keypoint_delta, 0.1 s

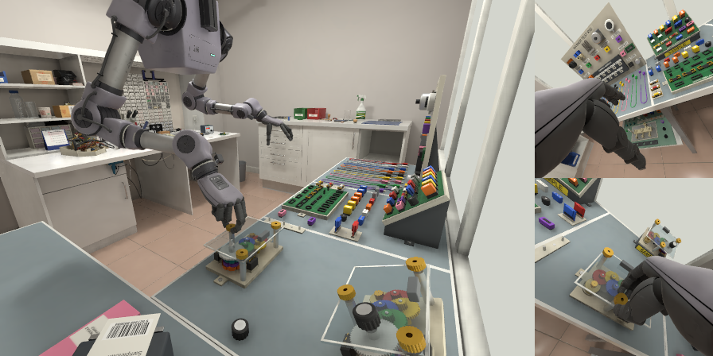R -97 307 548, -1 100 1, 82 1 -57, 18, tips 15 31 124, 22 64 125, 5 63 125, -12 41 56, -28 39 51. L 57 201 1206, 23 97 -5, -95 24 22, 96, tips 15 12 123, 26 -105 124, 5 -106 125, -16 -106 122, -40 -102 103. Base. Camera 391, 0 31 95, 100 1 0

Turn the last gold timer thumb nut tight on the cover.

R501500499521500498481500501t502518494i499491497m500492497r500502499l500500500 L501500500499500499499500499 B500500500
